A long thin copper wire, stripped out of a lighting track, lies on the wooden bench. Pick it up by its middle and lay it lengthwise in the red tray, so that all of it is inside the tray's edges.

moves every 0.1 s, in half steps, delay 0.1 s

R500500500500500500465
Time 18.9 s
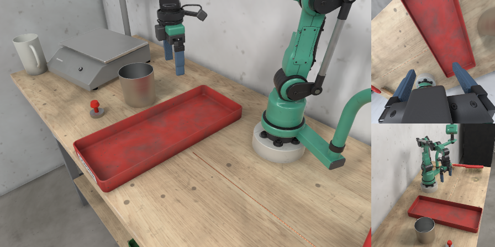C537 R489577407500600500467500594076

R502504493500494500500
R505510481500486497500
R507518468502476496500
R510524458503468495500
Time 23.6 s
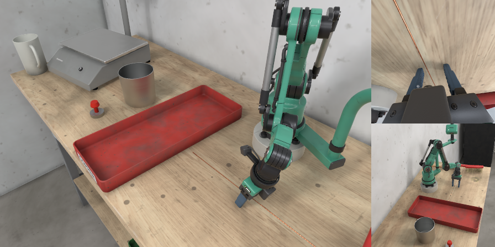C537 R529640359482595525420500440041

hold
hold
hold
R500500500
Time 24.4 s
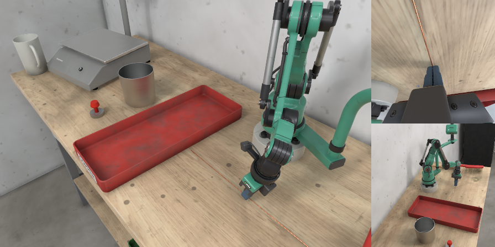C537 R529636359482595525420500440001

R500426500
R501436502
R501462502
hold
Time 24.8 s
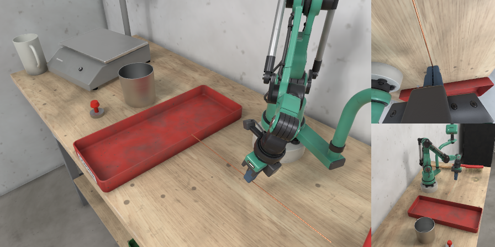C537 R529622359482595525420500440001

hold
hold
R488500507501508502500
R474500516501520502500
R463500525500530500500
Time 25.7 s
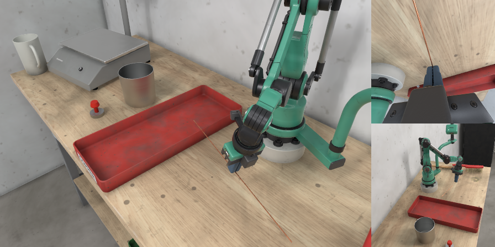C537 R521620365488595529408500460001

R454500535500538500500
R454500538500540500500
R452498539501538502500
R452498542501538502500
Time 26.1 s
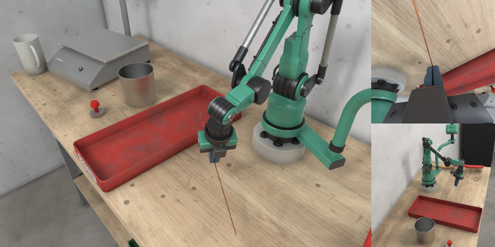C537 R509620374498595531400501492001

R450500546500538500500
R451500551500538500500
R452498552501538502500
R452498555501540502500
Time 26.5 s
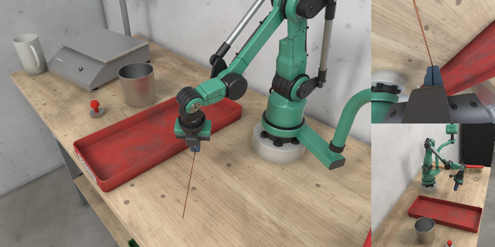C537 R499620384507595530402501520001

R453498557500538500500
R453498562500538500500
R454500567501538502500
R453500572501538502500
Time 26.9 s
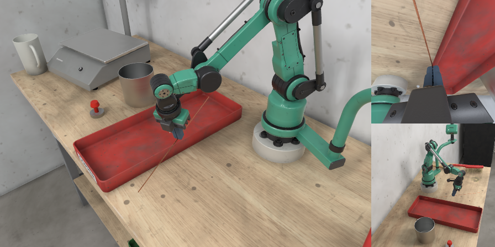C537 R489620396515595527412501547001

R454500574500538500500
R457504580500538500500
R461514581500536500500
R474546560501526502500
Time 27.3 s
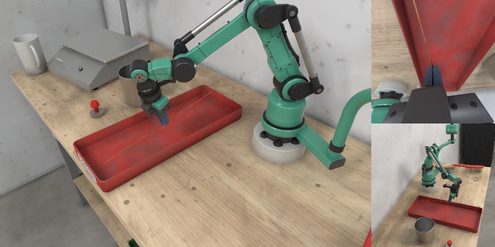C537 R480620410522595523427500568001

R487576534501516502500
R496576514
R498560504
R500540500500500500500
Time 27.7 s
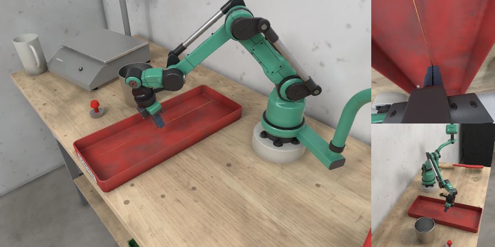C537 R475631421525595519439500580001

R499524498
R499512498
hold
hold
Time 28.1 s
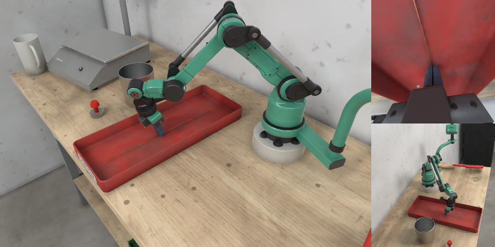C537 R475639421525595519440500580001

R500500500500500500529
hold
hold
hold
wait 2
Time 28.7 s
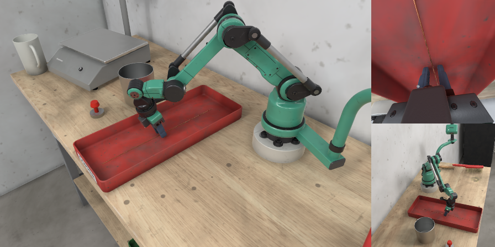C537 R475639421525595519439500580017

R500494500
R500474500
R500448500
R500422500
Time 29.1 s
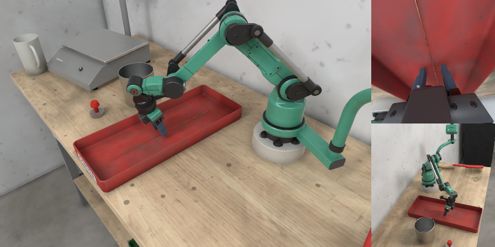C537 R475635421525595519439500580030

R500404500
R500408500
R501422502
R501454502
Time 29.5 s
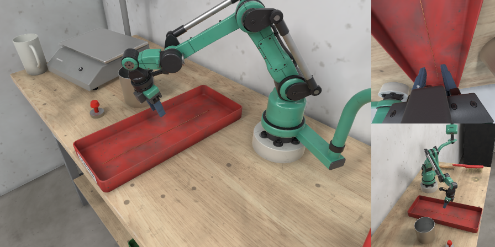C537 R475616421525595519439500580030

R500486500
hold
hold
hold
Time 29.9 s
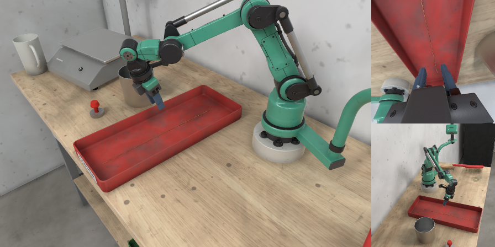C537 R475613421525595519439500580030

hold
hold
hold
hold
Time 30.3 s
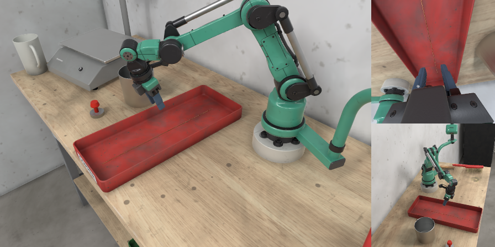C537 R475613421525595519439500580030

hold
hold
hold
hold
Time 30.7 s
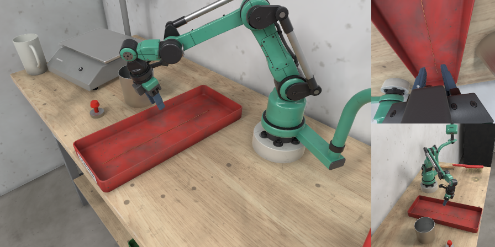C537 R475613421525595519439500580030

done
